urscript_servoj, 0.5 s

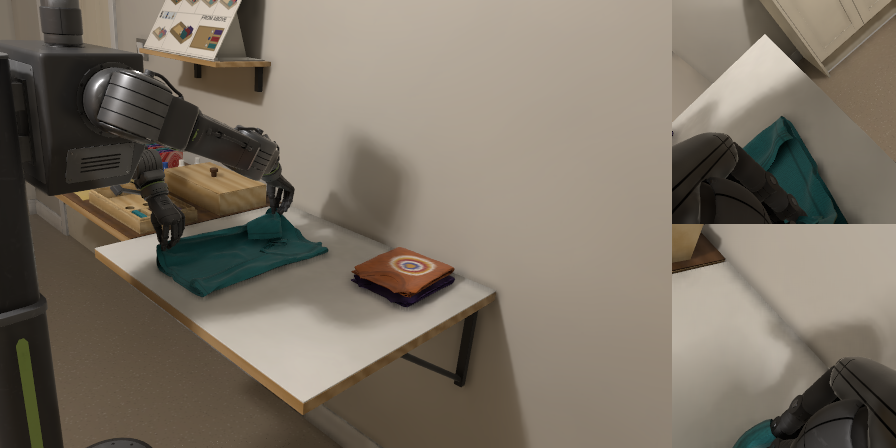R joints 65 -8 -81 43 39 -60 55, 624 88 858, -10 0 -99, 99 10 -10, 0, tips 13 35 106, 18 44 106, 4 42 106, -11 38 102, -24 40 92. L joints 63 55 -110 132 48 -35 1, 273 82 841, 0 0 -100, -6 100 0, 0, tips 12 -31 105, 18 -42 106, 3 -40 106, -10 -38 103, -23 -40 92. Torso joints 767. Base. Camera -352 -1037 1385, 69 63 -35, 69 -72 7
servoj([1.1421, -0.1338, -1.4190, 0.7562, 0.6874, -1.0399, 0.9534]) # right
rq_move(255) # right
set_thumb([0.013, 0.035, 0.106]) # right
set_index([0.018, 0.044, 0.106]) # right
set_middle([0.004, 0.042, 0.106]) # right
set_ring([-0.011, 0.038, 0.102]) # right
set_little([-0.024, 0.040, 0.092]) # right
servoj([1.0921, 0.9630, -1.9151, 2.3090, 0.8291, -0.6179, 0.0114]) # left
rq_move(255) # left
set_thumb([0.012, -0.031, 0.105]) # left
set_index([0.018, -0.042, 0.106]) # left
set_middle([0.003, -0.040, 0.106]) # left
set_ring([-0.010, -0.038, 0.103]) # left
set_little([-0.023, -0.040, 0.092]) # left
set_torso([0.767])
set_base([0.000, 0.000, 0.0000])

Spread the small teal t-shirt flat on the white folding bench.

servoj([1.1356, -0.1999, -1.4237, 0.6697, 0.6607, -1.0108, 0.9765]) # right
set_thumb([0.019, 0.078, 0.076]) # right
set_index([0.015, 0.018, 0.092]) # right
set_middle([0.004, 0.029, 0.098]) # right
set_ring([-0.010, 0.039, 0.102]) # right
servoj([1.0809, 0.9768, -1.9169, 2.3212, 0.8105, -0.6169, 0.0151]) # left
set_thumb([0.020, -0.073, 0.078]) # left
set_index([0.015, -0.018, 0.092]) # left
set_middle([0.005, -0.026, 0.098]) # left
set_base([0.000, 0.000, -0.0001])
